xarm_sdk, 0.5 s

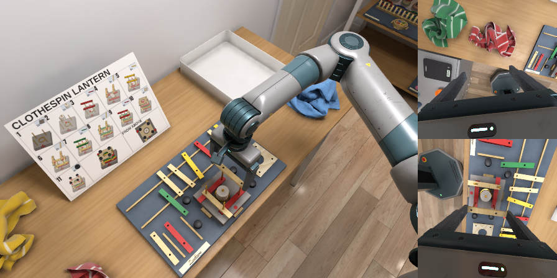R 513 -300 132, 0 0 -100, 92 -39 0, 114. L 677 244 304, 0 0 -100, 0 -100 0, 128. Base. Camera 444 99 898, 18 -52 -83, -93 -37 3
right.set_servo_cartesian([513.5, -299.7, 131.9, 179.9, -0.1, 67.2])
right.set_gripper_position(757)
left.set_servo_cartesian([677.3, 244.1, 304.1, -180.0, 0.1, 0.1])
left.set_gripper_position(850)
base.move(0.0, 0.0, 0.0)

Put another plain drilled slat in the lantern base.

right.set_servo_cartesian([512.9, -299.5, 117.6, 180.0, -0.1, 67.7])
right.set_gripper_position(691)
base.move(0.1, 0.0, 0.0)
